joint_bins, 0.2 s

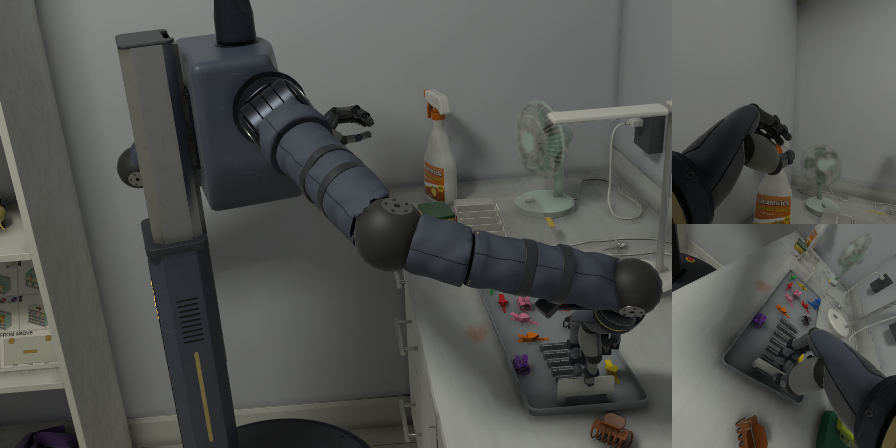R joints 30 74 -39 59 119 -83 -103, 420 -559 55, 0 0 -100, 25 97 0, 10, tips 15 34 125, 24 59 125, 6 59 125, -10 40 66, -21 39 59. L joints -50 20 8 137 24 27 27, 354 242 231, 89 -43 -13, -32 -40 -86, 15, tips 15 -32 124, 21 -62 125, 4 -62 125, -13 -62 121, -28 -64 109. Torso joints 659. Base. Camera -164 -1438 753, 23 89 -39, 96 -28 -8

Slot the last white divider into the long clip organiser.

126 126 128 126 127 130 126 26 128 128 128 128 128 128 128 128 128 128 128 128 128 128 128 128 128 128 128 128 128 128 39 128 128 128 128 128 128 128 128 128 128 128 128 128 128 128 128 128 128 128
